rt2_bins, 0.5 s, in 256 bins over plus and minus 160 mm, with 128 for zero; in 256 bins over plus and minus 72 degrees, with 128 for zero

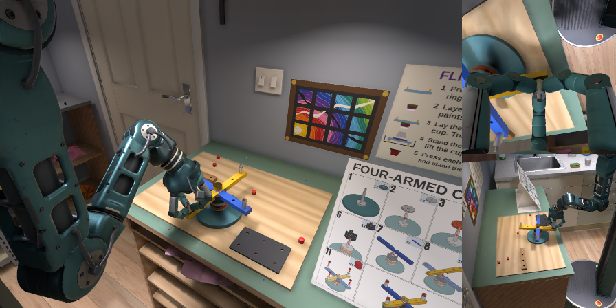R 314 106 87, 6 3 -100, -84 54 -3, 10, tips 0 -12 135, 12 7 135, -12 7 135. Base. Camera 115 -361 547, 51 70 -50, 80 -59 -1

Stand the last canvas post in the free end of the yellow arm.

0 128 128 135 126 133 128 255 128 128 128 128 128 128 128 128 128 128 128 128
